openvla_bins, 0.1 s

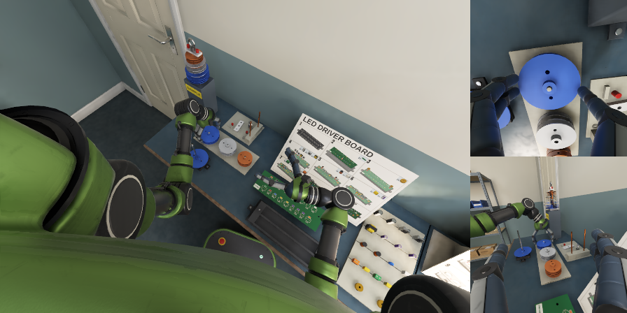R 140 26 693, -62 -69 36, 78 -55 29, 126, tips 0 -75 146, 12 74 147, -12 74 147. L -130 -120 970, -1 46 89, 77 -56 29, 92, tips 0 55 145, 12 -54 146, -12 -54 147. Camera 848, 0 -46 -89

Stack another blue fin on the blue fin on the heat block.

128 128 128 128 128 128 255 128 128 128 128 128 128 128 128 128 128 128 128 128 128 128 178 128 125 128 128 132 128 128 131 128
